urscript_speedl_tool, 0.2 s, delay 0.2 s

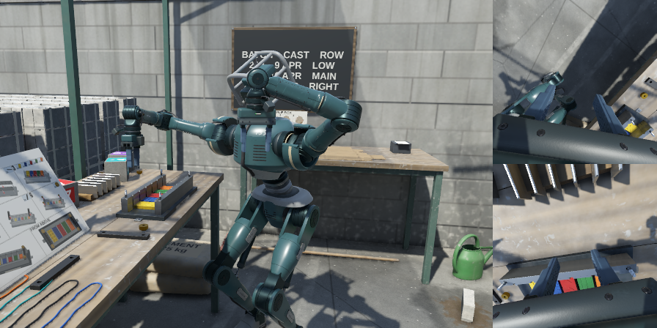R -463 337 1536, 1 100 -10, 15 10 98, 53. L 32 197 1154, 0 100 1, -98 0 -18, 64. Base. Camera 475, 0 21 98, 100 -2 0

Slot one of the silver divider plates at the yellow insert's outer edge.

speedl(in_tool([0.209, -0.076, 0.024, -0.13, 0.32, 0.01]), a=5) # right
rq_move(132) # right
speedl(in_tool([0.000, 0.000, 0.000, 0.00, 0.00, 0.00]), a=5) # left
rq_move(107) # left
set_base([0.000, 0.000, 0.00])
